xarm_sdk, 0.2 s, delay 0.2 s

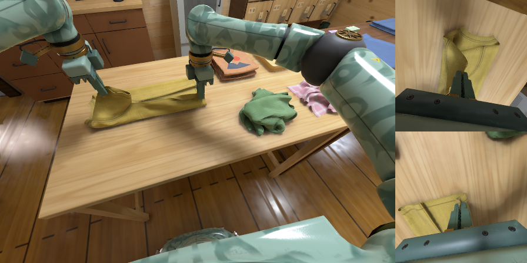R 607 -101 47, -6 1 -100, -99 -11 6, 3. L 616 211 110, 6 0 -100, 99 12 6, 3. Base. Head -11 56. Camera 205 -13 410, 55 -11 -83, -19 -98 0
right.set_servo_cartesian([606.7, -100.8, 47.3, 176.4, 0.8, -83.5])
right.set_gripper_position(24)
left.set_servo_cartesian([616.2, 211.0, 109.6, 176.6, 0.5, 97.0])
left.set_gripper_position(24)
base.move(0.0, 0.0, 0.0)
head.move(-10.9, 55.8)

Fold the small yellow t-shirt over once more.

right.set_servo_cartesian([618.1, -99.0, 39.1, 175.6, 0.8, -83.5])
right.set_gripper_position(0)
left.set_servo_cartesian([654.6, 215.2, 82.6, 175.5, 0.3, 97.0])
left.set_gripper_position(0)
